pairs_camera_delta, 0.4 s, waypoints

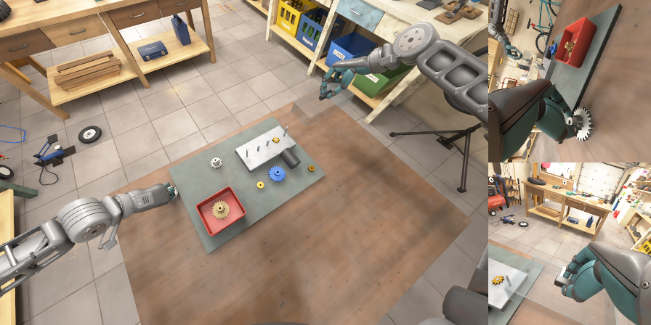R 290 -242 580, -26 57 78, -53 -76 38, 10, tips 15 35 124, 23 60 125, 6 60 125, -10 43 56. L -269 108 573, -13 -3 99, -96 25 -12, 7, tips 15 -31 124, 15 -62 126, 6 -44 74, -10 -40 66. Base. Head -8 64. Camera 597, 0 -44 -90

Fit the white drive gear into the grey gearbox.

R: position x=+0 y=+0 z=-1 grip=-10 thumb thumb_x=+1 thumb_y=+11 thumb_z=-4 index index_x=-1 index_y=-4 index_z=-1 middle middle_x=+0 middle_y=-6 middle_z=-3 ring ring_x=+0 ring_y=+0 ring_z=+0 | L: position x=+0 y=+0 z=+0 grip=-7 thumb thumb_x=+0 thumb_y=-2 thumb_z=-1 index index_x=+0 index_y=+5 index_z=-1 middle middle_x=+0 middle_y=+0 middle_z=+1 ring ring_x=+0 ring_y=+0 ring_z=+0
